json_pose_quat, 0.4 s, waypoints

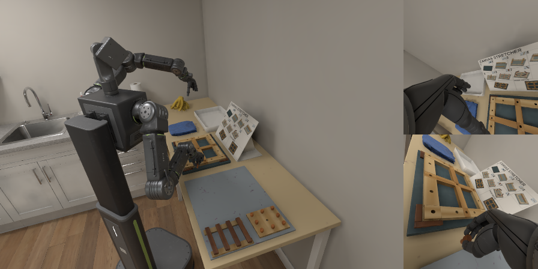R 316 -229 917, 0 -1 -100, 100 -2 0, 9, tips 13 29 103, 20 49 105, 5 51 104, -9 36 47, -18 35 42. L 551 -91 1277, 0 0 -100, -100 0 0, 81, tips 13 10 103, 18 -89 104, 3 -90 105, -11 -90 102, -24 -88 86. Base. Camera -522 -829 1682, 73 48 -48, 50 -86 -8
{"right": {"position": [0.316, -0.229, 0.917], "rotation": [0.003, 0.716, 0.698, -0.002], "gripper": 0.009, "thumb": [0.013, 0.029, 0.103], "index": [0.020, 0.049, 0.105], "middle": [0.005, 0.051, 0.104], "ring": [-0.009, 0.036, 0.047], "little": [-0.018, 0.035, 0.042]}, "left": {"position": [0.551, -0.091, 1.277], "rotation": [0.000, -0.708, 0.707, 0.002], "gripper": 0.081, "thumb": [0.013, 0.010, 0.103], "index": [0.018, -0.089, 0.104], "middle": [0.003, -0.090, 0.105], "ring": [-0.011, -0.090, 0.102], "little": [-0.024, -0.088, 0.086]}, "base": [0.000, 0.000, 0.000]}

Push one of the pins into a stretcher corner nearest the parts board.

{"right": {"position": [0.344, -0.140, 0.908], "rotation": [-0.001, 0.604, 0.797, -0.001], "gripper": 0.000, "thumb": [0.013, 0.037, 0.101], "index": [0.019, 0.045, 0.103], "middle": [0.005, 0.047, 0.103], "ring": [-0.008, 0.036, 0.047]}}
